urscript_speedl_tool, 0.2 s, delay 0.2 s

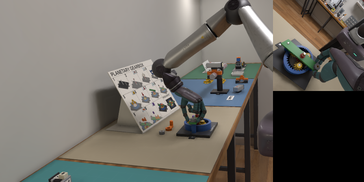R 195 394 1319, -1 100 0, 96 1 -27, 28, tips 15 25 124, 24 68 126, 6 68 126, -10 39 64, -21 38 57. Camera 467, -2 20 98, 100 8 0

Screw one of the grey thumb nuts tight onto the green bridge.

speedl(in_tool([-0.002, 0.004, -0.004, 0.05, 0.03, -2.10]), a=5)
rq_move(180)
set_thumb([0.000, 0.000, 0.000])
set_index([0.000, 0.000, 0.000])
set_middle([0.000, 0.000, 0.000])
set_ring([0.000, 0.005, -0.001])
set_little([-0.002, 0.003, 0.007])
